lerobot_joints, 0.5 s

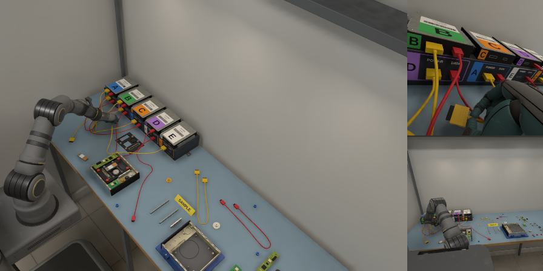R joints -31 49 9 86 106 -43 -36, 567 263 27, 30 25 -92, 71 -71 4, 0, tips 15 32 91, 16 43 92, 5 37 55. Torso joints 564. Base. Camera -40 -820 1203, 55 43 -72, 70 -71 10
{"j1.pos": -30.5, "j2.pos": 48.7, "j3.pos": 9.3, "j4.pos": 85.8, "j5.pos": 105.5, "j6.pos": -43.1, "j7.pos": -35.7, "grip.pos": 0, "thumb_x.pos": 14.6, "thumb_y.pos": 32.1, "thumb_z.pos": 91.2, "index_x.pos": 15.8, "index_y.pos": 43.3, "index_z.pos": 92.3, "middle_x.pos": 5.0, "middle_y.pos": 37.3, "middle_z.pos": 54.7, "t1.pos": 563.8, "forward.pos": 0.0, "left.pos": 0.0, "turn_left.pos": 0.0}

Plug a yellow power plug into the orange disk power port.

{"j1.pos": -28.9, "j2.pos": 42.7, "j3.pos": 10.4, "j4.pos": 89.7, "j5.pos": 108.9, "j6.pos": -45.8, "j7.pos": -36.8, "grip.pos": 0, "thumb_x.pos": 15.3, "thumb_y.pos": 37.2, "thumb_z.pos": 88.9, "index_x.pos": 17.0, "index_y.pos": 37.5, "index_z.pos": 89.0, "middle_x.pos": 5.0, "middle_y.pos": 37.3, "middle_z.pos": 54.5, "t1.pos": 563.8, "forward.pos": 0.0, "left.pos": 0.0, "turn_left.pos": 0.0}
